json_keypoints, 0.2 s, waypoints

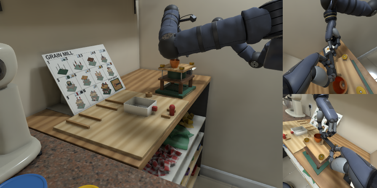R 530 -70 1094, -22 26 -94, 77 64 0, 0, tips 32 78 95, 29 110 122, 5 40 64, -10 37 59, -22 37 54. L 569 67 1135, 0 1 -100, -41 91 1, 19, tips 18 -31 123, 24 -63 124, 5 -67 125, -10 -40 58, -21 -40 53. Camera -155 956 1308, 71 -61 -35, -65 -76 -1
{"right": {"points": [555.7, -101.2, 1207.1, 521.9, -76.3, 1094.2, 537.3, -63.4, 1094.2], "thumb": [32.5, 78.4, 94.8], "index": [29.0, 109.6, 121.6], "middle": [5.3, 40.1, 63.7], "ring": [-10.0, 37.2, 59.0], "little": [-22.2, 37.2, 54.4]}, "left": {"points": [568.5, 65.5, 1255.2, 560.7, 84.7, 1135.5, 576.5, 49.2, 1135.0], "thumb": [18.1, -31.3, 123.4], "index": [23.9, -63.1, 124.4], "middle": [5.4, -67.0, 124.9], "ring": [-9.7, -40.3, 58.4], "little": [-21.4, -40.1, 53.2]}}

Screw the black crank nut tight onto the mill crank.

{"right": {"points": [555.6, -102.1, 1207.6, 522.0, -76.8, 1094.8, 537.4, -64.0, 1094.8], "thumb": [33.3, 77.9, 94.5], "index": [28.9, 110.1, 121.4], "middle": [5.3, 39.8, 63.9], "ring": [-10.1, 37.2, 58.9], "little": [-22.0, 37.2, 54.2]}, "left": {"points": [568.4, 66.3, 1256.3, 568.8, 77.2, 1136.3, 568.5, 55.3, 1136.3], "thumb": [16.2, -48.6, 117.4], "index": [22.6, -56.0, 122.1], "middle": [5.4, -56.2, 121.1], "ring": [-9.8, -41.2, 56.9], "little": [-21.5, -41.6, 50.7]}}
